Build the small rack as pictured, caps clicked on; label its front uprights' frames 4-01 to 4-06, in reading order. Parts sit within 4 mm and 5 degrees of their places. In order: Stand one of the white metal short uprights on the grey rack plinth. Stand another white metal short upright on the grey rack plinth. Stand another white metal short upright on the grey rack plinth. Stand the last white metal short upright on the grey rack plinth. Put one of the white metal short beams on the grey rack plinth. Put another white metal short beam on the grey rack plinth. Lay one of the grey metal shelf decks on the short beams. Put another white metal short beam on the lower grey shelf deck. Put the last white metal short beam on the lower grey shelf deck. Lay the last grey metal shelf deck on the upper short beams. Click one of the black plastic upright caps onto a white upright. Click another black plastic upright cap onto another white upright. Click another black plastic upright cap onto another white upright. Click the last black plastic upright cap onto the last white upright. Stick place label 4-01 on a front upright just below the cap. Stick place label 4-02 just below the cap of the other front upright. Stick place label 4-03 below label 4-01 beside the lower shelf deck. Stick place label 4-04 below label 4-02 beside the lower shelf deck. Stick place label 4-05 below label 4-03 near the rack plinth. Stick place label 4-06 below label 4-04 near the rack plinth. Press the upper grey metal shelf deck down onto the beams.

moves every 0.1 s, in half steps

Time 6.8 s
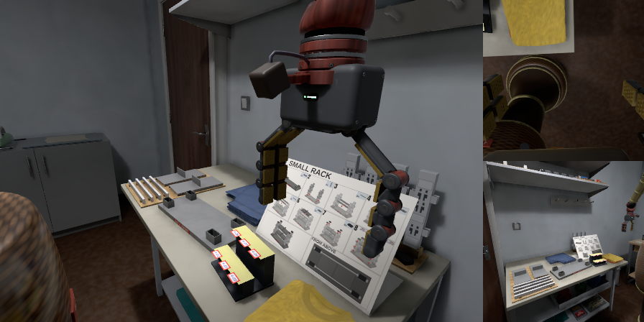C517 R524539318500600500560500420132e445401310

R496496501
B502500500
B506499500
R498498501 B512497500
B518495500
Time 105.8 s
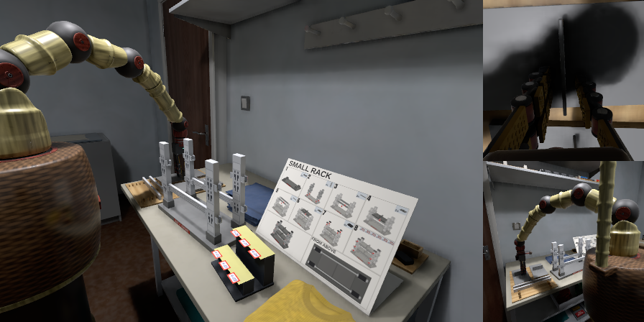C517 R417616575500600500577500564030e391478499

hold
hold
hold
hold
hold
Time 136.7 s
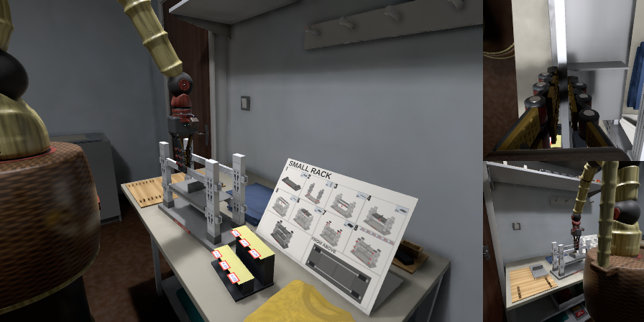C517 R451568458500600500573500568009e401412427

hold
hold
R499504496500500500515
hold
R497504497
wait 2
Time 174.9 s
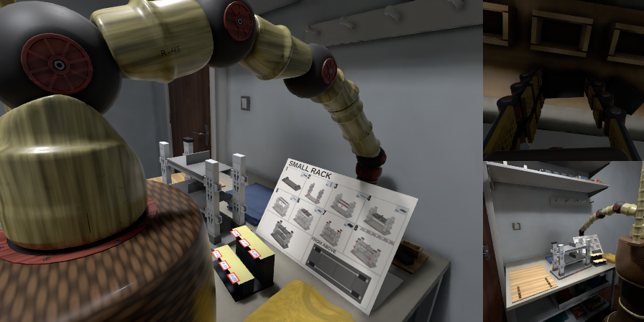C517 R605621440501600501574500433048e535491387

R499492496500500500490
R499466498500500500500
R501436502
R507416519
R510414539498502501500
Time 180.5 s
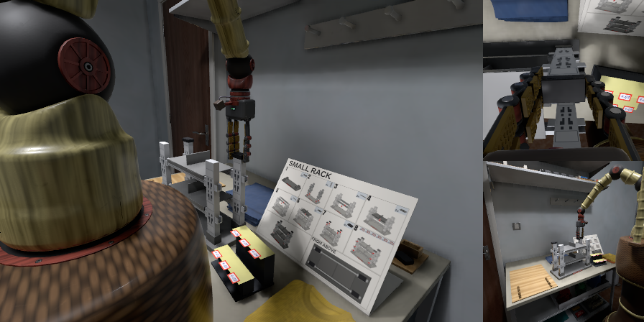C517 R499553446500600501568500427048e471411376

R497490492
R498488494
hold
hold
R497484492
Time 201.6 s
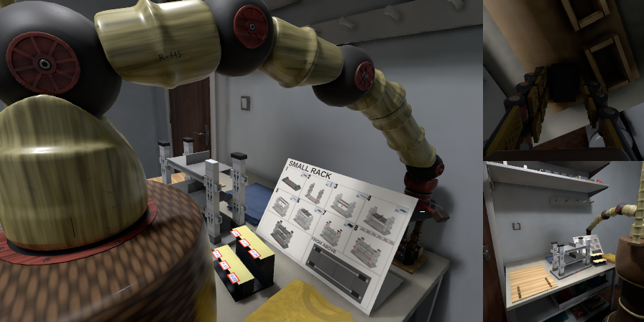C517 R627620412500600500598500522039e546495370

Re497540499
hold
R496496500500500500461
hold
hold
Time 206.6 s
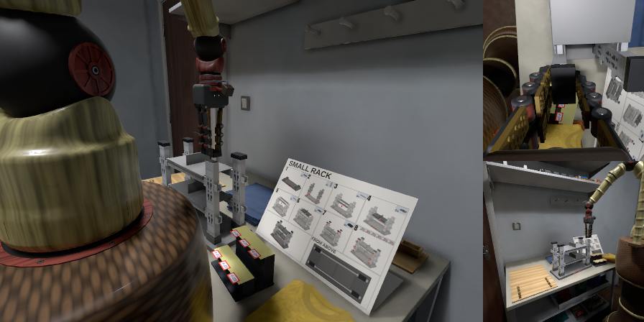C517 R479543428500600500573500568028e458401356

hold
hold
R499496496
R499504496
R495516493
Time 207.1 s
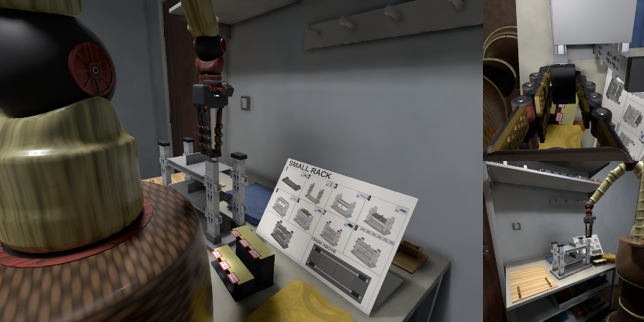C517 R479543428500600500573500568028e458401356

R493522492
R495520493
R499518496
R500522496
R500526494
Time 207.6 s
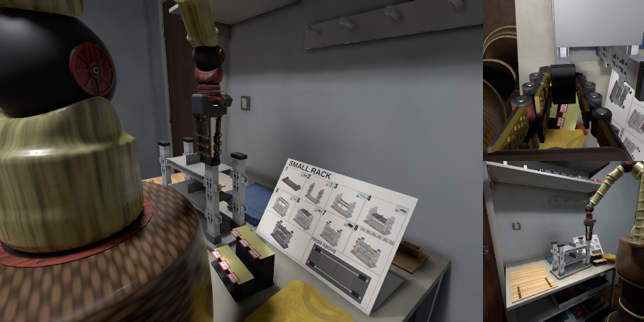C517 R478550427500600500573500568028e459403359

R497532492
R497538491
R497540491
hold
hold
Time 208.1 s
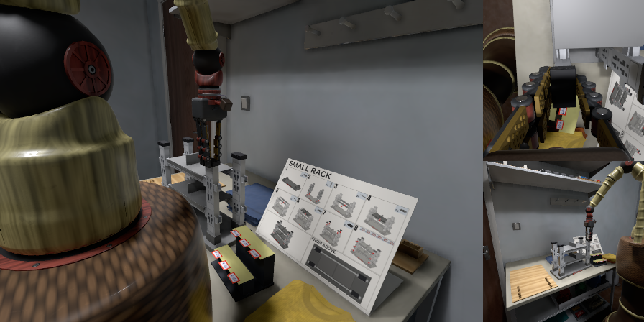C517 R478552427500600501573500568028e459404361

hold
hold
R497506492
R498490494
R499486496
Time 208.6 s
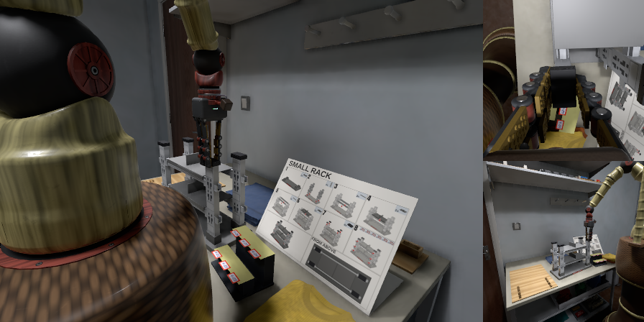C517 R478552427500600500573500568028e459404360

hold
hold
hold
R500490494
hold
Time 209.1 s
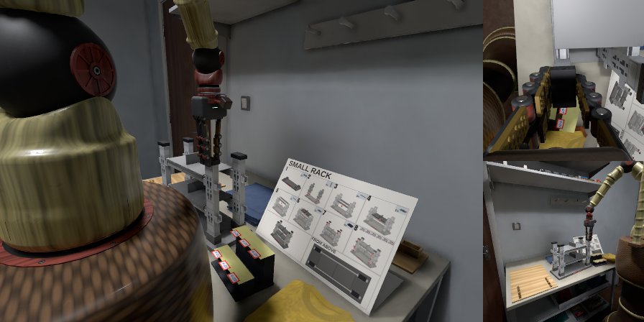C517 R478551427500600501573500568028e459403359

hold
R499500498
R499504498500500500515
R499502496
hold
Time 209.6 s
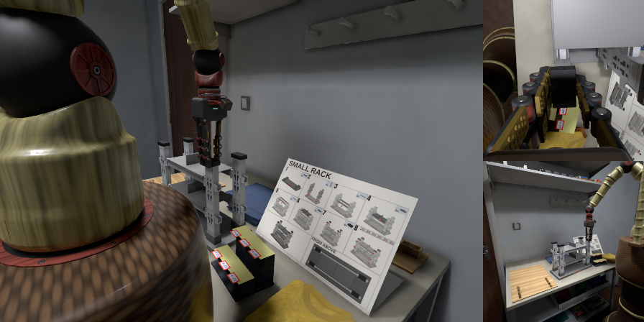C517 R478552427500600501573500568028e459404360

hold
hold
hold
R501492497
R500468496
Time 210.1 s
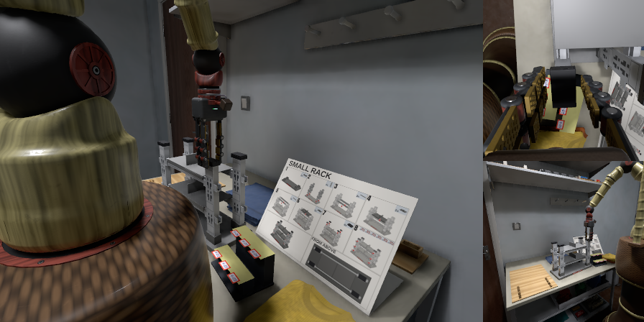C517 R478551427500600500573500568043e459404360

R500442494
R503422480
R510416462
R518420444
R526436433
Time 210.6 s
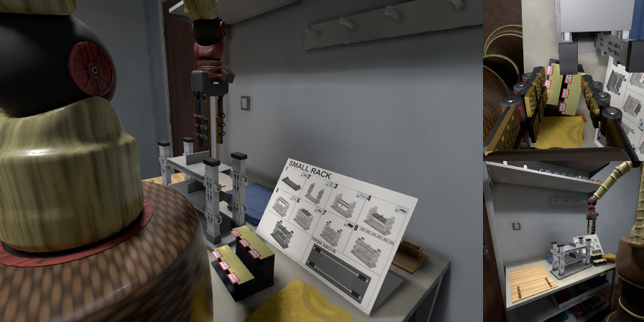C517 R480533420500600501573499568043e455396343

R535482440
R538532454
R514572475
R488586490497500499500
R477576479
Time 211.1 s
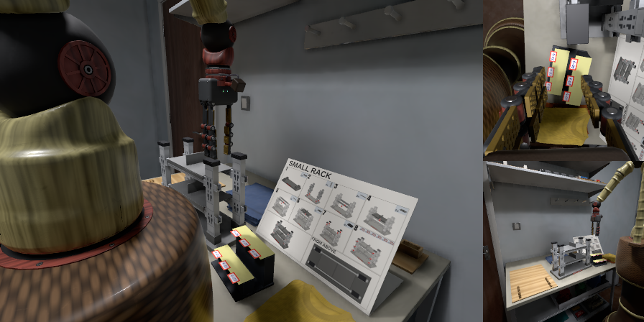C517 R485542411499600500573500568043e457398344

R480554465
R491526469
R498506484
R500498496
hold
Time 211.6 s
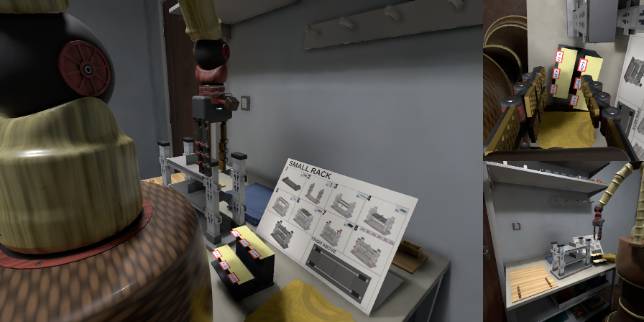C517 R483550406500600500573500568043e458399345

hold
hold
B498499500
B490497500
B480495500
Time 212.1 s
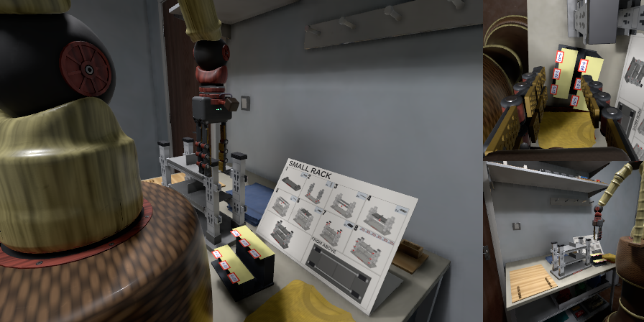C517 R482550406500600500573500568043e456399344

B470492500
B460488500
B452486500
B445485500
B440483500
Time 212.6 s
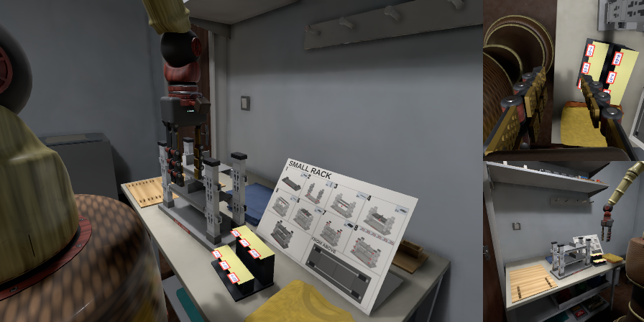C517 R467550386500600500573500568043e441399325

B437482500
B436482500
B436482500
B438482500
B442483500
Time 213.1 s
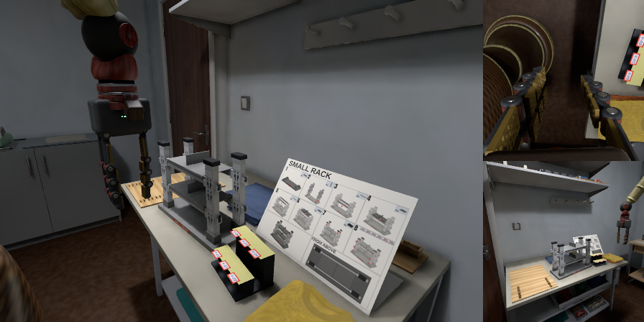C517 R444550359500600500573500568043e420399298

B448485500
B456487500
B464489500
B473492501
B484496501
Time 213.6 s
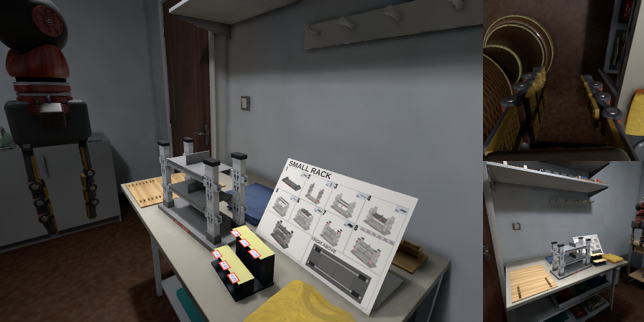C517 R430550340500600500573500568043e405400280

B494498500
hold
hold
hold
hold
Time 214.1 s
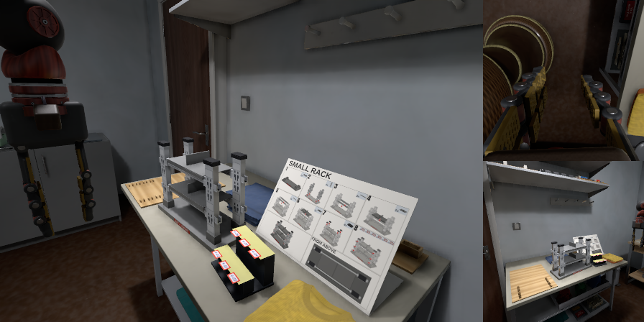C517 R430550340500600500573500568043e404399279

hold
hold
hold
hold
R514506491494488496500
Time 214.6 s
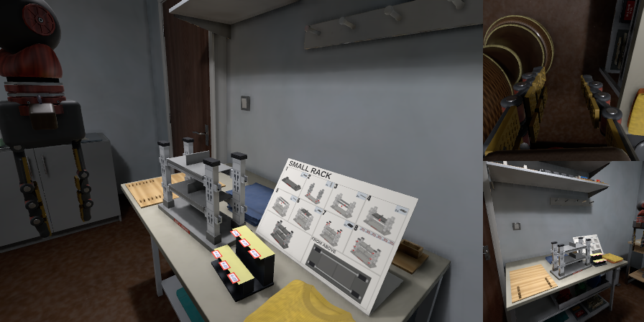C517 R429550339500600500573500568043e404399278

R526514484488476492476
R534518481484472491500
R535518480484470491500
R537518480483468489500
R538518482482468487500
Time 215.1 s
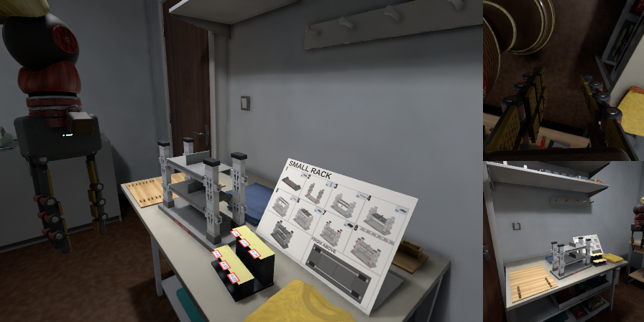C517 R438555335509599487553506584042e408403287

R539516484482468487500
R541516485483468489500
R543514488483468489500
R543514490481468490500
R544512492481466488500
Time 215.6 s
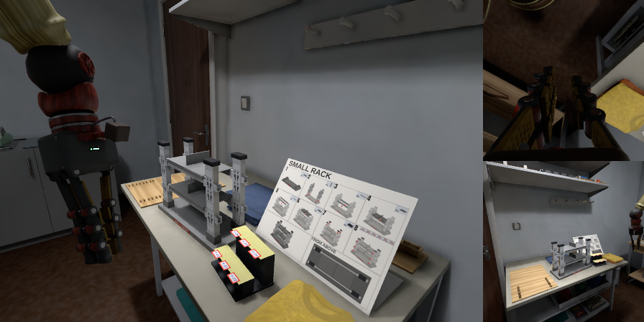C517 R449560332524594476527517595019e412408296

R545512494482468487500
R545510496483468489500
R544510499483468489500
R546508502483468489500
R546508504482466487500
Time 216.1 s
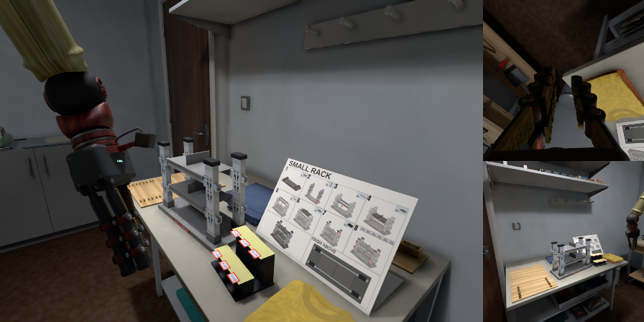C517 R462564332540587470501532595019e415414304

R545508507482466487500
R542508510483468489500
R542506514483468489500
R542508516482468487500
R540508517482466487500
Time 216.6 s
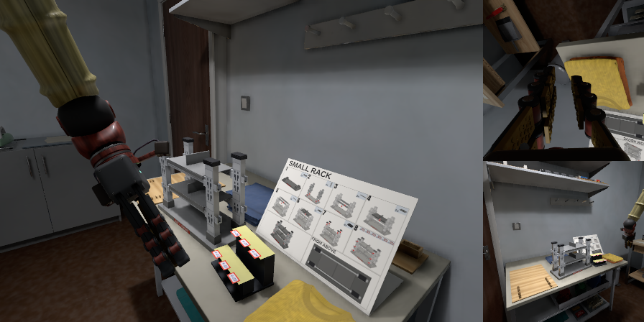C517 R474567336557577471478549584019e417421311

R540506521483466489500
R536506523483468489500
R536508527485468488500
R532508529485466488500
R531506533484466487500
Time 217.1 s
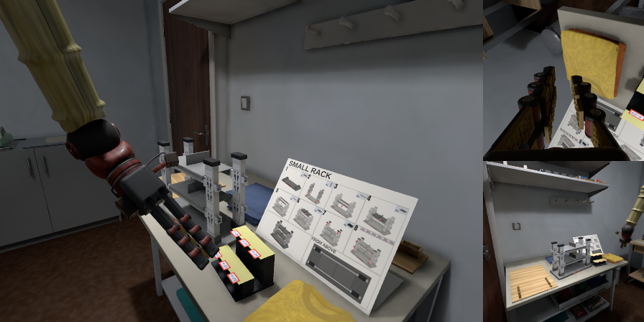C517 R484570344572566479460564566019e419429318

R528510535484466487500
R527510537485466488500
R523510538485466488500
R521510539485466488500
R515512541485466488500
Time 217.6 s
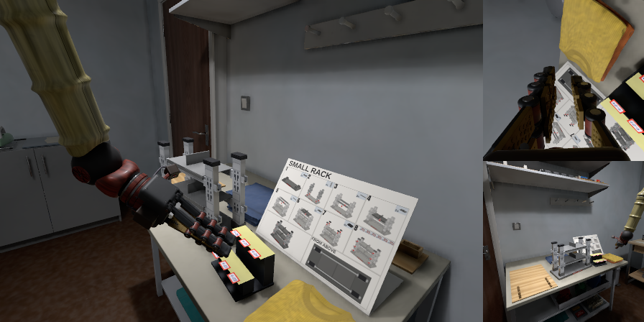C517 R491574354583556494451577541019e421437323

R512512545487466488500
R508514546487466488500
R505516547487466488500
R500516547487466488500
R497518548489466487500
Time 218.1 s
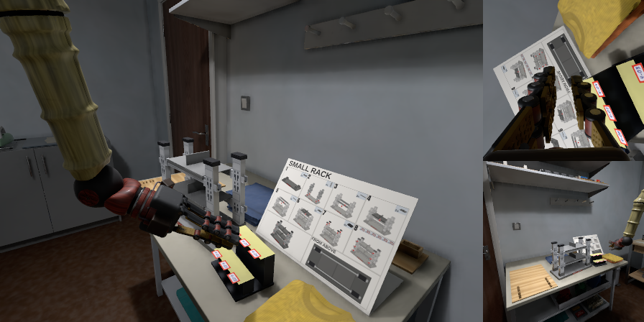C517 R494579367587547513452586514019e423447328

R492520548489466487500
R488522547490464489500
R484522549490464489500
R480524550490464489500
R482534549490466489500
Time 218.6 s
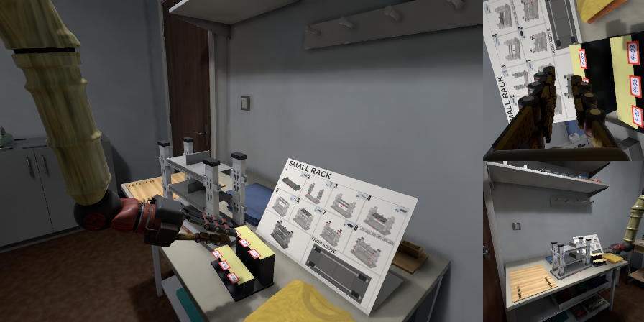C517 R491586381584540536461592490019e424457332

R486546542492470490500
R470556507495480493500
R450560467
R437542438e471538502
R443514432e471516491
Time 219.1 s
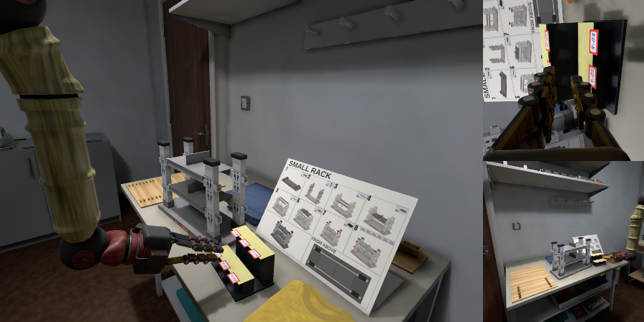C517 R481600380580537546468593481019e421471335

R484478463
R531456503
R559472544
R561502567
R555516567
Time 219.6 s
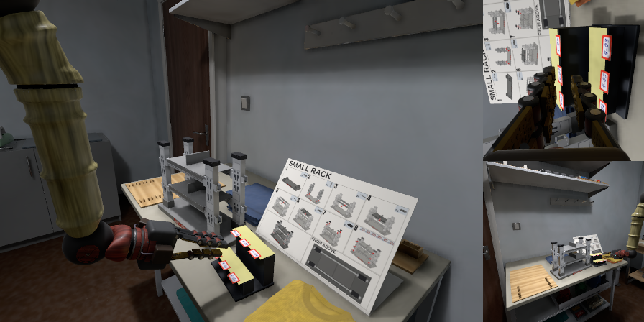C517 R487596384580537546468593481019e425468334

R546514549
R525504523
R507498502
hold
hold
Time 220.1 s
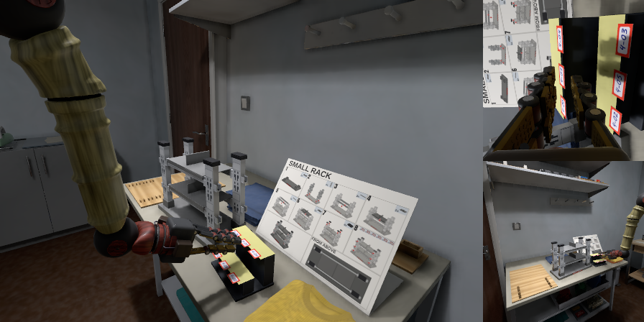C517 R493599390580537546468593481019e429471335

R506498504504500494500
R514502508510500486500
R515504507509500484500
R515502507507500485500
R515500507508500488500
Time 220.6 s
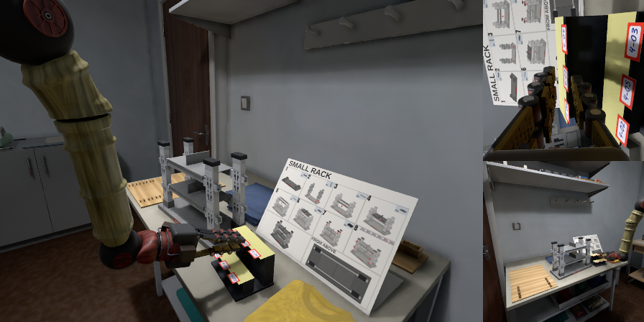C517 R497600393584526548478597487019e430480337

R512504504507498491500
hold
hold
hold
R499496498500500500481
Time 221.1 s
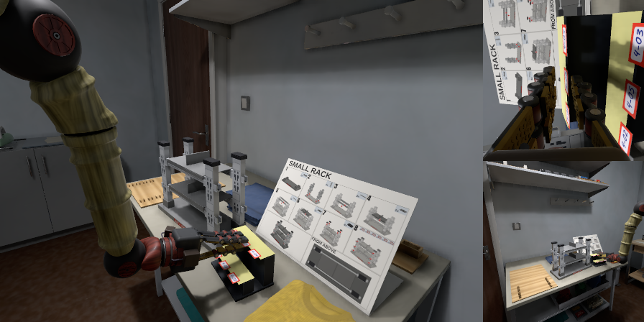C517 R498601394584521549482598490019e431485337

hold
hold
hold
hold
R499496496
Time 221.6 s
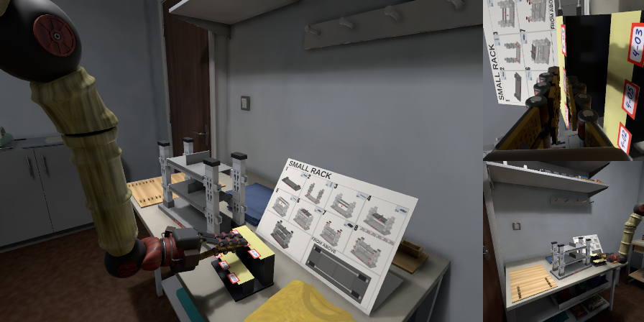C517 R499601394584521549482598489004e431485337

hold
hold
hold
hold
R499494496
R488482492
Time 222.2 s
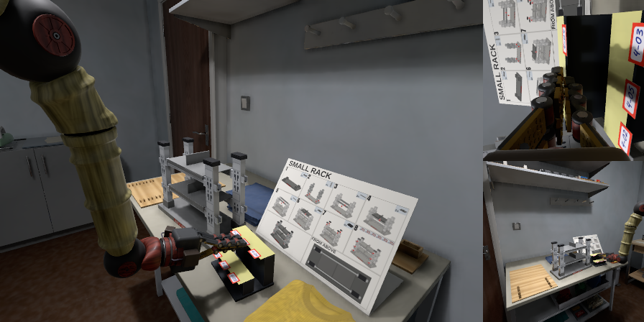C517 R498601394584521549482598489000e431484337

R474466488
R455454500501500497500
R437450515502498495500
R426452536505496492500
R422456554507496491500
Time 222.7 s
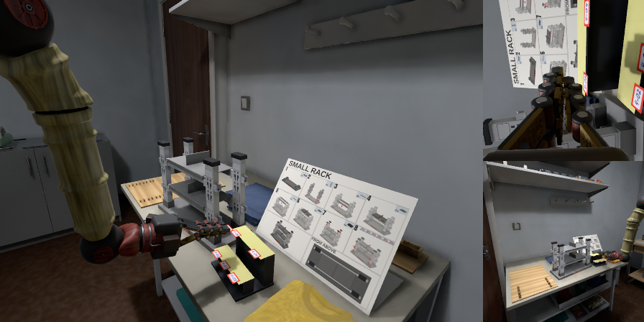C517 R485590397584518551485598491000e421476339

R423458563507494491500
R422460561505494492500
R422460559505494492500
R422458561508494493500
R422462561507492491500
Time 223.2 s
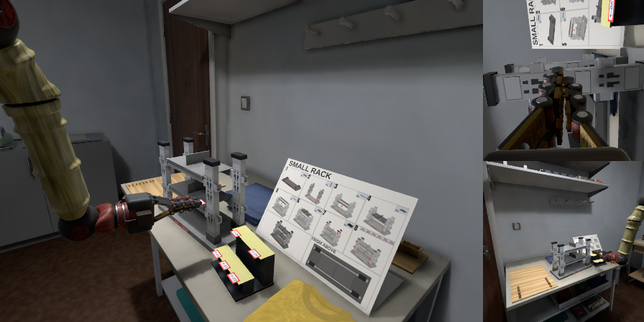C517 R464580414583508556493600496000e404475344

R423462563507492491500
R423464563507494491500
R422462565507494491500
R424464565505492492500
R427464568506492493500
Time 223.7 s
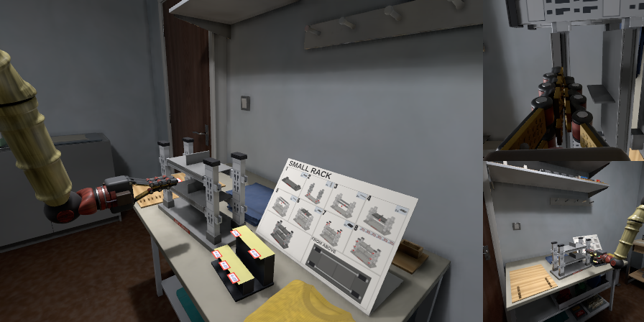C517 R442571432579498561502600502000e390477348

R430466569506494493500
R428466571506494493500
R428466571506494493500
R431466573504494492500
R431466573504494492500
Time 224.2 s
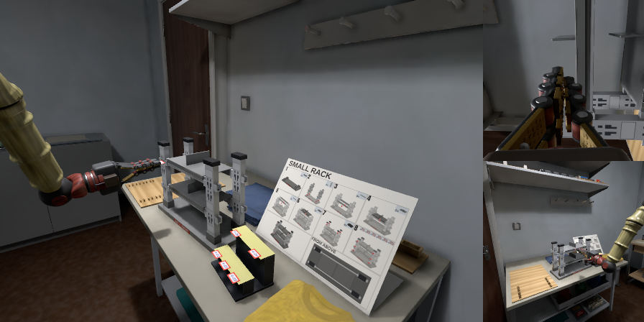C517 R423563453576489564508599507000e380482352

R433466572504494494500
R442468573504494494500
R452470571504494494510
R481478565503494497508
R507484553
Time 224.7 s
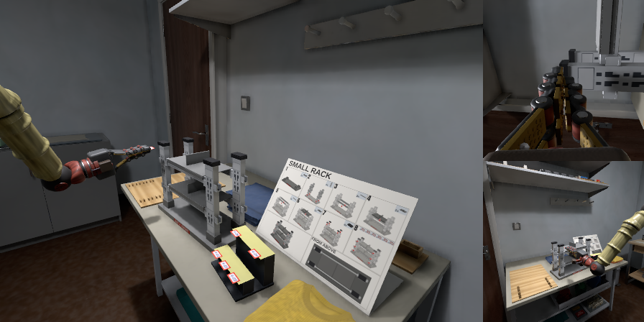C517 R409557473573483566513599511000e374491356

R515490529
R508494505500498500500
Re503528497
hold
hold
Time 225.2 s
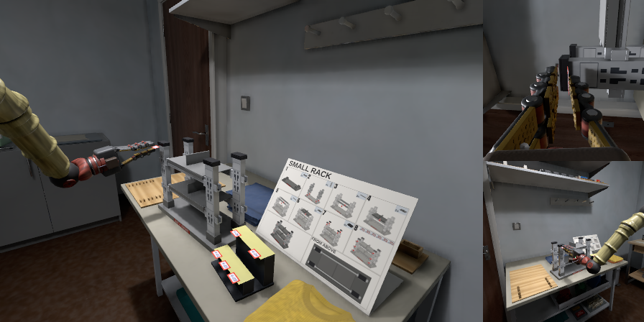C517 R411556477573483567513599511014e376493357

hold
hold
hold
hold
R500494494
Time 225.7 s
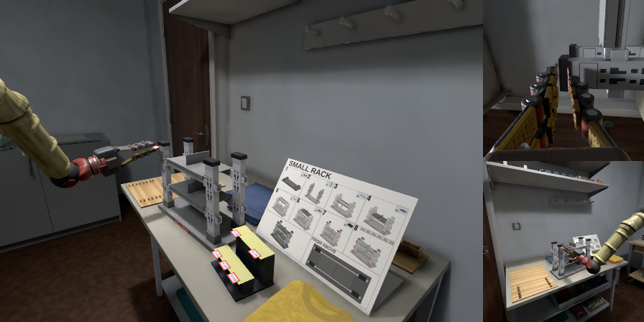C517 R411556477572483567512599511014e376493357

hold
R500494496
hold
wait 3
R501494497
R508496504
